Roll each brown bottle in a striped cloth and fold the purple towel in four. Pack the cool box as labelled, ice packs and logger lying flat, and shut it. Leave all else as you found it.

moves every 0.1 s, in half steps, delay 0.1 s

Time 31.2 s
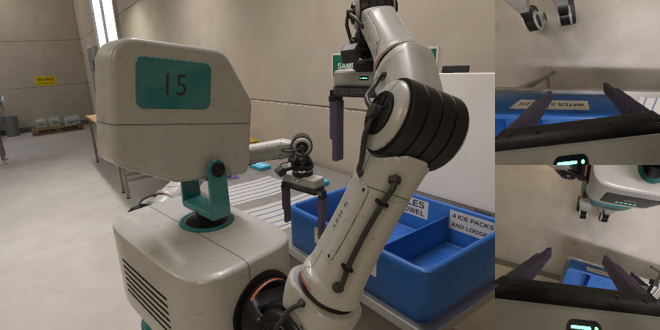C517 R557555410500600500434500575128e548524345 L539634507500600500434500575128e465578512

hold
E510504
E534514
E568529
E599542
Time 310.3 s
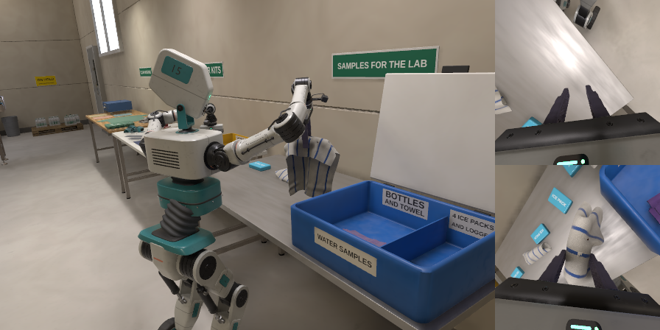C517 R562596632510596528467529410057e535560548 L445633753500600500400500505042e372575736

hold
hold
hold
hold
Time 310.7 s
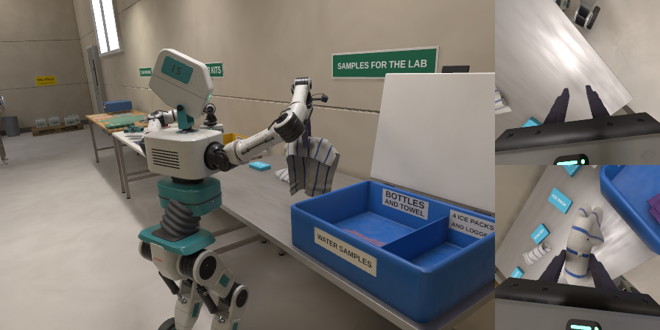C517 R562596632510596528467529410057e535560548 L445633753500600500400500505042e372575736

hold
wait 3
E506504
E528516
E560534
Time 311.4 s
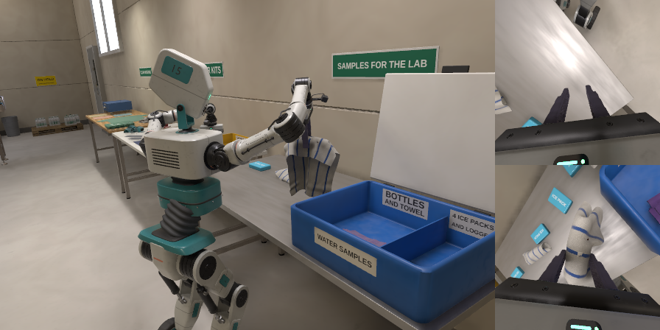C517 R562596632510596527467529410057e535560548 L445633753500600500400500505042e372575736

E592551
E612562
E615563
E599554
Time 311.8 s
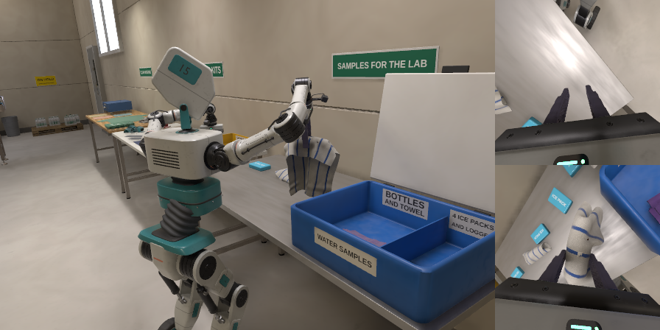C517 R562596632510596528467529410057e535560548 L445633753500600500400500505042e372575736

E567536
hold
hold
hold
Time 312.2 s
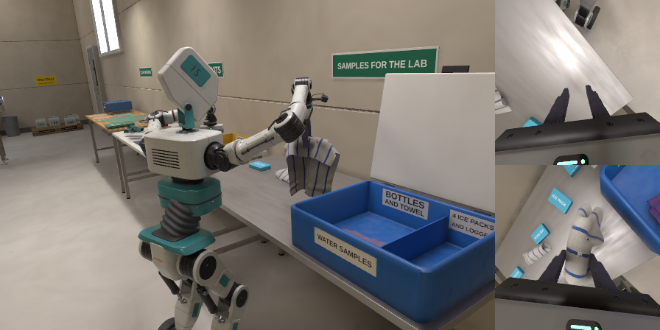C517 R562596632510596528467529410057e535560548 L445633753500600500400500505042e372575736

hold
hold
hold
R497500498498492499500
R490504497498484499500
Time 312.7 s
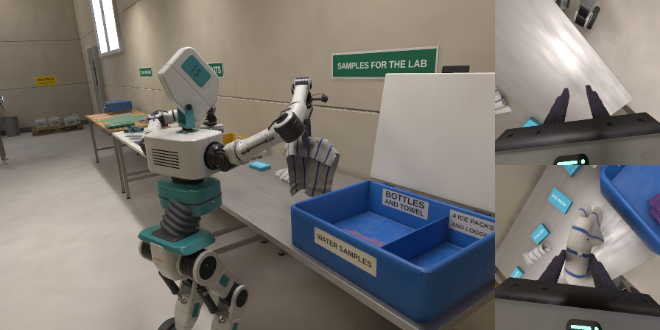C517 R562596632510596527468529410057e535560548 L445633753500600500400500505042e372575736

R485508493497476501500
R480510490496470502500
R478510489495466501500
R480510490496466500500
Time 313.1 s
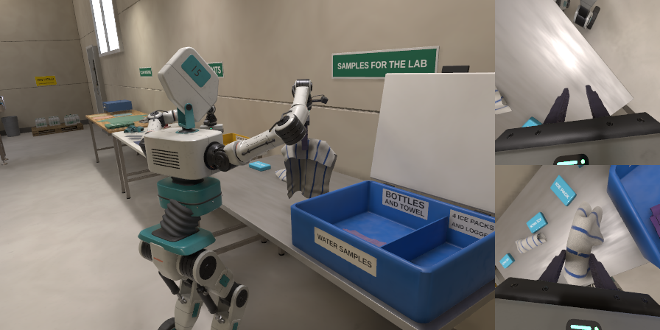C517 R559598631503596526486526405057e536563547 L445633753500600500400500505042e372575736

R480512490496466500500
R479512488496466500500
R481512489496466500500
R480512490496466500500
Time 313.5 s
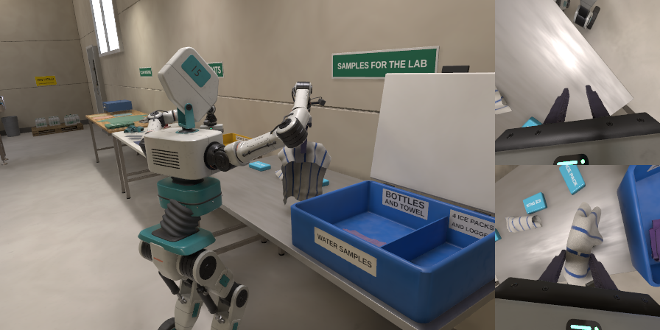C517 R555601628497597523512523403057e537565547 L445633753500600500400500505042e372575736

R479514492496466500500
R477518496496466500500
R473528502497468498500
R471534510498472499500
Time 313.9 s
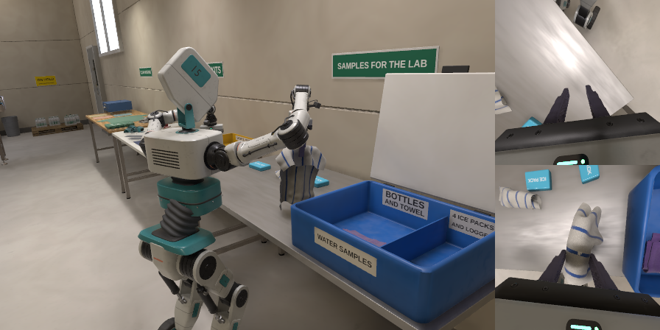C517 R550606627493598518536519409057e537566547 L445633753500600500400500505042e372575736

R468538523500476500500
R464542532500482500500
R465540539500488500500e508488521
R466534545503494502500
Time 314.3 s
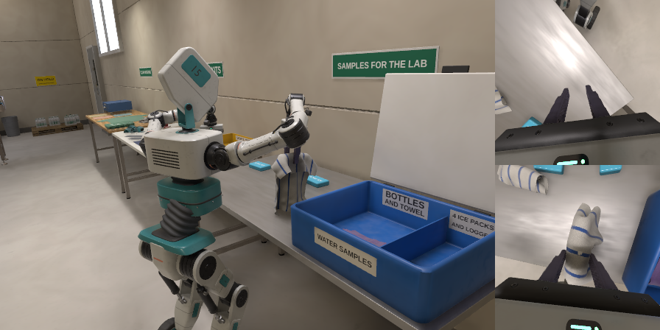C517 R543615633490598515551518416057e539566549 L445633753500600500400500505042e372575736

R468532549505498503500
R470530547505500503500
R470532547505500503500
R470532547505500503500
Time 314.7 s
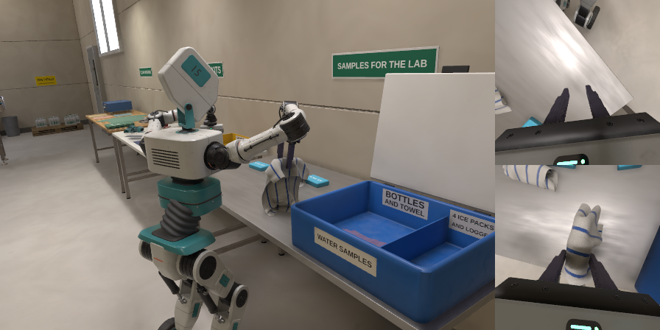C517 R536623643488598518552521417057e540562555 L445633753500600500400500505042e372575736

R470534547505500503500
R470534547506502501500
R471536545506500501500
R473536545507500504500
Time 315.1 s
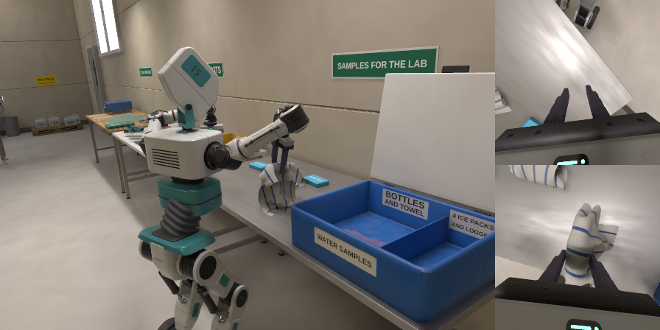C517 R529631654487597521552525418057e541557564 L445633753500600500400500505042e372575736

R474540543507500504500
R474542540505500503500
R475542538505500503500e510500546
R475544538505500503500e510504546
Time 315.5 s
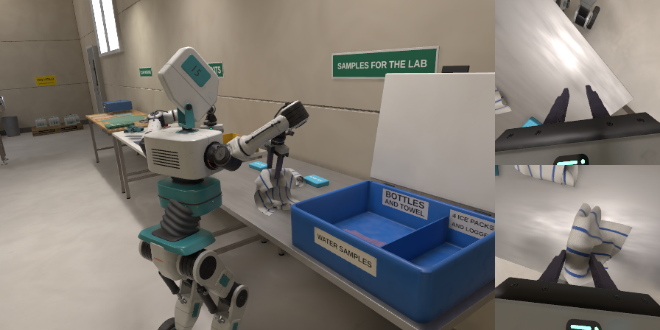C517 R523640663484596524551529419057e542554574 L445633753500600500400500505042e372575736

R476546539505500503500e508504549
R477544538505500503500
R482534531506500501500
R485526521
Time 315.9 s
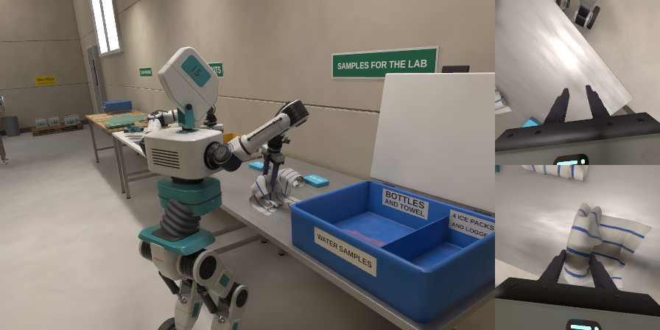C517 R518651671482595527551533420057e544555585 L445633753500600500400500505042e372575736

R490516513
R495506509
R498500503502500501500
hold
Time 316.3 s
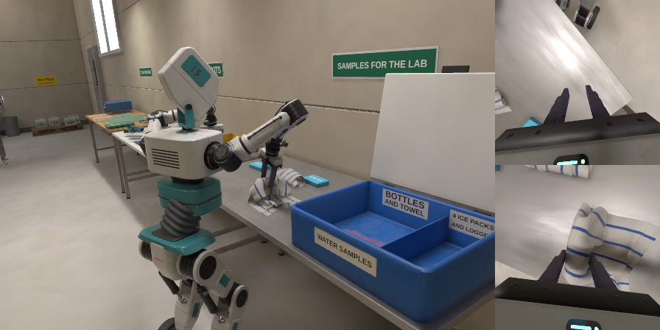C517 R516654674482594528551534421057e544555590 L445633753500600500400500505042e372574736

hold
hold
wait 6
R496506507
R490512513
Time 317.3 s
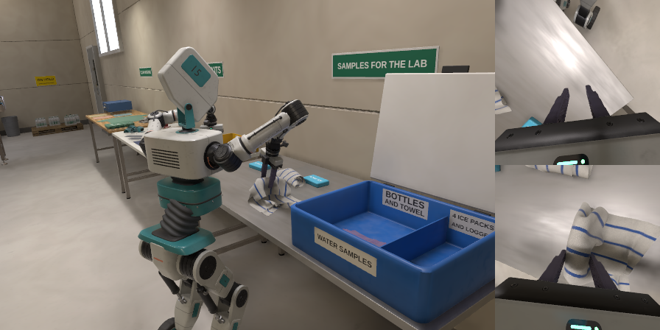C517 R516654674482594529550534421057e545555590 L445633753500600500400500505042e372575736

R485520521
R484524527e503514541
R483528529e506522541
R483528529e501518540
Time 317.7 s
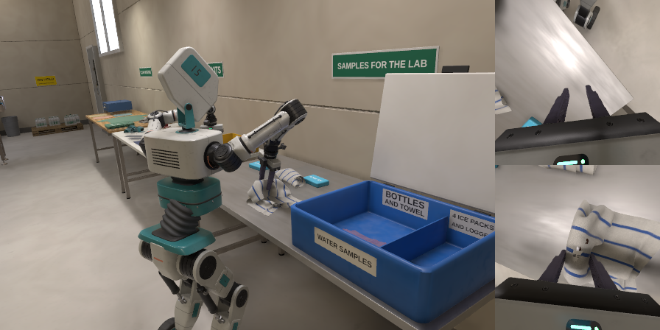C517 R513658678482594528550534421057e545556597 L445633753500600500400500505042e372574736

R484526527e497514540
R483526525e500516535
R485524521e504526528
R490522517e503520523
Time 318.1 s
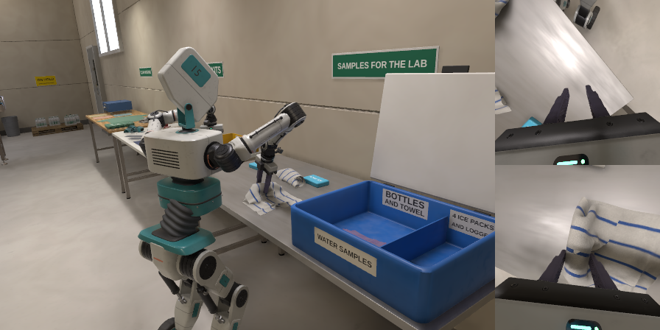C517 R510665684482594529550534421057e545560606 L445633753500600500400500505042e372574736

R493516512e501514517
R496510507e500508512
R498504503e500504504
R500504500e501506503
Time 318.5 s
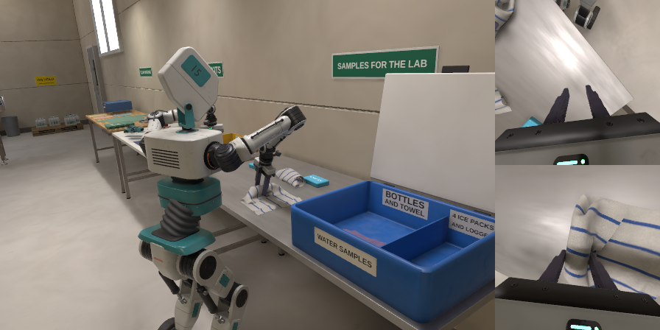C517 R508669687482594529550534421057e545564611 L445633753500600500400500505042e372574736

R500502500e502504501
Re502506501
hold
hold
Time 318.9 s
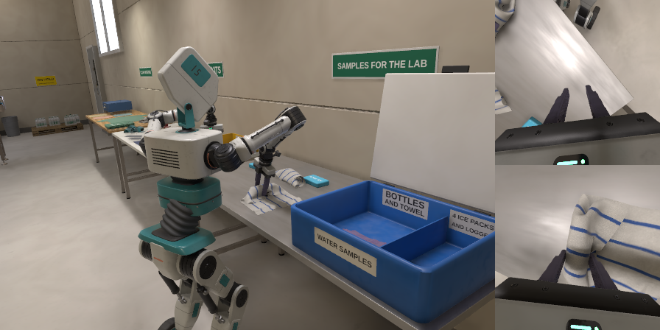C517 R508669688482594529551534421057e545564611 L445633753500600500400500505042e372574736

R500502500499500502520
hold
hold
hold
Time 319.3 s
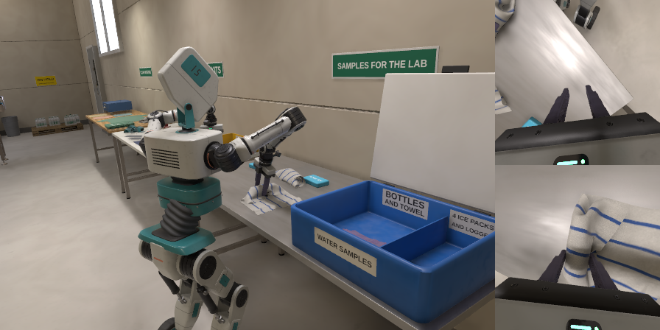C517 R508669688481594529550534421057e546565611 L445633753500600500400500505042e372574736

hold
hold
hold
hold
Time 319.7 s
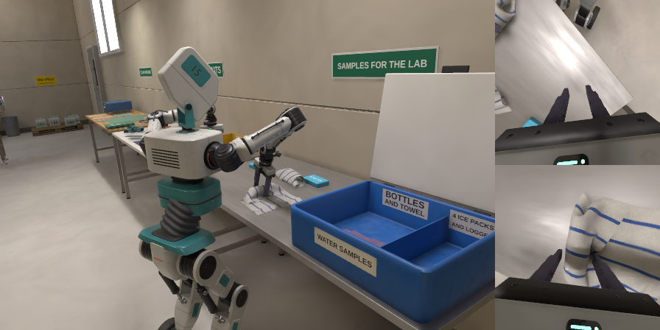C517 R508669688481594529550534421077e546565611 L445633753500600500400500505042e372574736

hold
hold
hold
R502488497
R505470491499500497500
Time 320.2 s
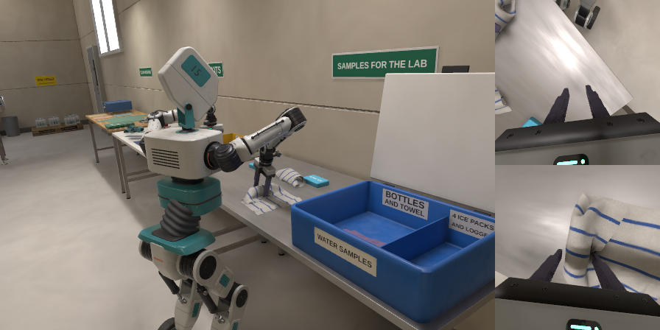C517 R508669687481594529550534421077e546565611 L445633753500600500400500505042e372574736

R510452487
R514442485497500498500
R518438485494500499500
R523438486495500497500
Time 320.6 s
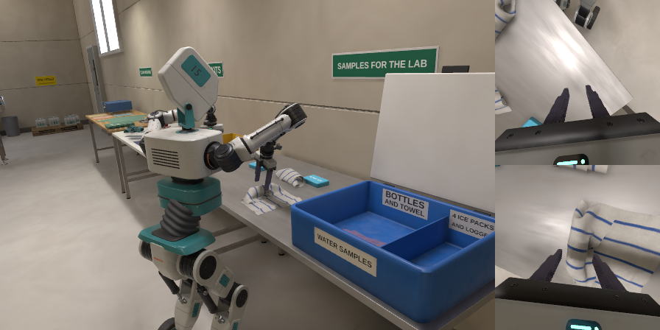C517 R510658685483595527551532420077e545560605 L445633753500600500400500505042e372574736

R525440485493500496500
R528442484491500495500e497486475
R523452488493500496500
R520466491495500497500
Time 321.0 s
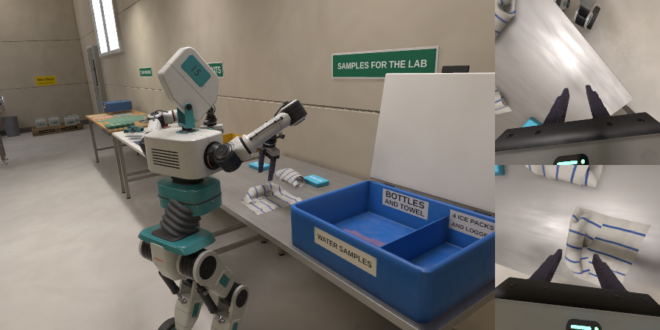C517 R516645681486596523552527419077e544556598 L445633753500600500400500505042e372575736

R513478494497500498500
R507488497
hold
hold
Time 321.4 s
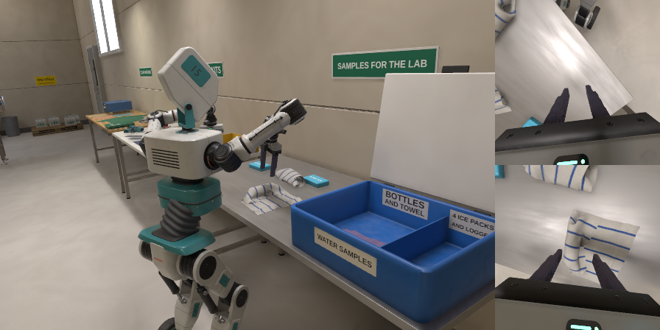C517 R518641680487597521552525418077e544555596 L445633753500600500400500505042e372575736

R500500500
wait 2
R503500499
R511498497498502499500
R522494494499506497500
R531492491500508496500
R541488485501508494500
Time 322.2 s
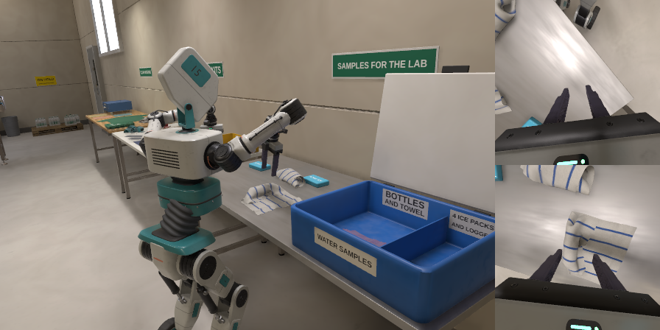C517 R521640679488597521550524417077e544554595 L445633753500600500400500505042e372575736

R551486481501512494500e495490469
R558484477501514494500e493486465
R566480472501516494500e494490459
R573478464501518494500e494494452
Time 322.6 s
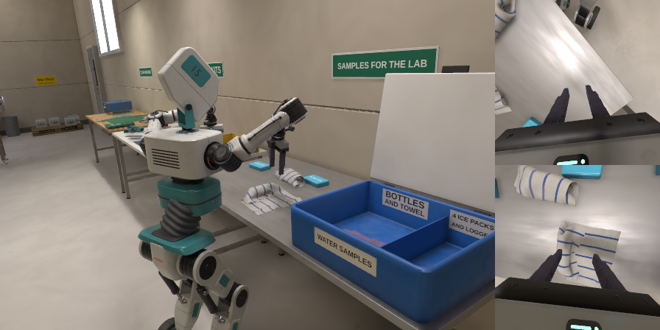C517 R531637675494597522544523413077e543553588 L445633753500600500400500505042e372575736

R577476457501520494500e492496447
R578476451501522494500e492498444
R578478444501524494500e491500441
R575480437502524497500e490506438
